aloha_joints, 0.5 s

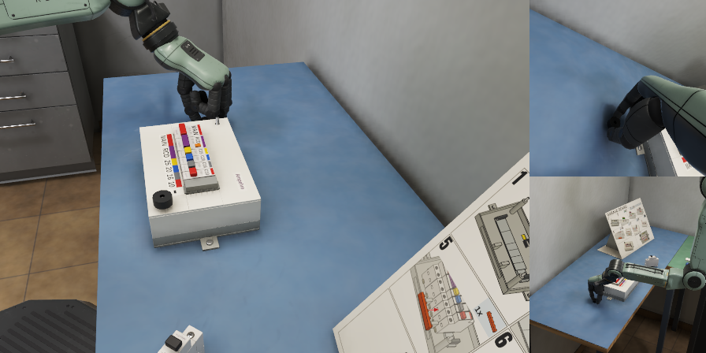R joints 33 -5 97 -27 -66 49, 413 -303 20, -1 0 -100, 23 -97 0, 9, tips 19 35 148, 22 73 150, 8 53 86, -14 49 76. Torso joints 820. Base. Camera -196 -732 451, 71 35 -61, 46 -89 3
[0.580, -0.089, 1.693, -0.472, -1.153, 0.847, 0.08, 0.019, 0.035, 0.148, 0.022, 0.073, 0.150, 0.008, 0.053, 0.086, -0.014, 0.049, 0.076, 0.820, 0.000, 0.000, 0.000]

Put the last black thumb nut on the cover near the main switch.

[0.753, -0.125, 1.869, -0.250, -1.147, 0.414, 0.00, 0.021, 0.047, 0.145, 0.023, 0.061, 0.146, 0.008, 0.053, 0.079, -0.014, 0.050, 0.071, 0.820, 0.000, 0.000, 0.000]
